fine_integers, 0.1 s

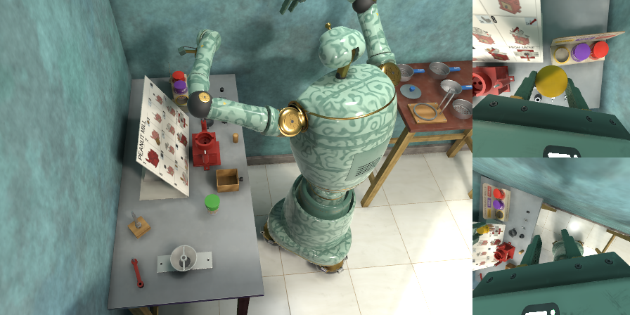R 517 -35 406, 27 21 -94, 14 -97 -18, 40. L 527 400 220, 21 26 -94, 78 -62 0, 56. Base. Camera -546 847 1259, 50 -31 -81, -51 -86 1
51721,-3485,40619,-29101,-1692,-4287,4011,52718,39968,21960,-26656,-12874,-4669,5559,0,0,0

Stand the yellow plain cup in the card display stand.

51726,-3523,40622,-29097,-1689,-4290,4011,53424,40295,21299,-26789,-12650,-4683,5298,1,-3,-2
